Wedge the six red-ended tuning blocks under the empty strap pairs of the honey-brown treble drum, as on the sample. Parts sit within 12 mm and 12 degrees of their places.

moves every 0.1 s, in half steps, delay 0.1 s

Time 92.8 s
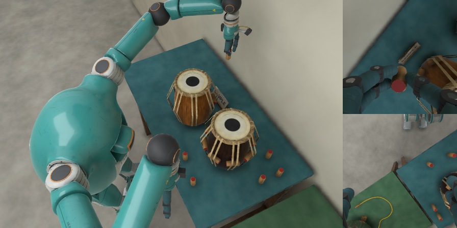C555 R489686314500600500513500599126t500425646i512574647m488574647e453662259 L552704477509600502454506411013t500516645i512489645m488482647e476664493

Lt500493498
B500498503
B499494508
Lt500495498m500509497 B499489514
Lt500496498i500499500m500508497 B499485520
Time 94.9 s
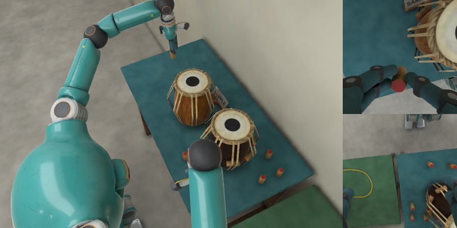C555 R513686310500600500461500592126t500425646i512574647m488574647e510662245 L484704482507600507505506400013t500516645i512489645m488482647e411664458

B498475534
B498479529
Lt500494498 B498483523
Li500501500 B499487517
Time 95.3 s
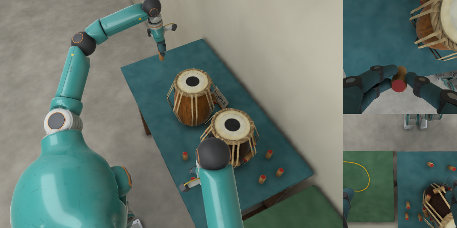C555 R516686311500600500454500589126t500425646i512574647m488574647e518662246 L474704480507600507513506401013t500516645i512489645m488482647e404664451

B499491512
B500495506
hold
hold
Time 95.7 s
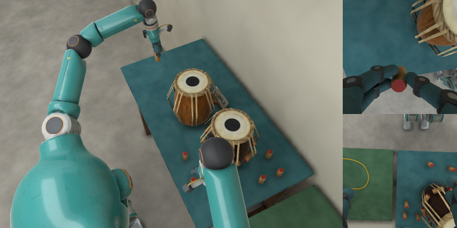C555 R518686311500600500451500587126t500425646i512574647m488574647e522662246 L470704479506600507516506402013t500516645i512490645m488482647e400664447

hold
Lt500495498i500499500m500508497
Lt500496499
hold
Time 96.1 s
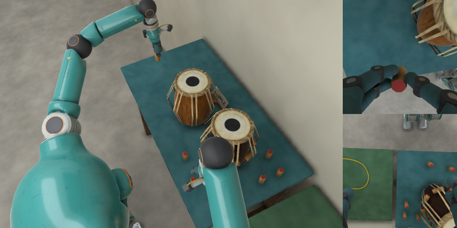C555 R518686312500600500451500587126t500425646i512574647m488574647e522662246 L470704480506600507516506402013t500516645i512490645m488482647e400664447

hold
Rt500501500i500499500m500499500 L501500497t500494498m500508497
R500502507501500502500t500509500i500491500m500491500 L502502485500502500500
R500506516504498502500t500512500i500488500m500488500e500498504 L506504468500506500500
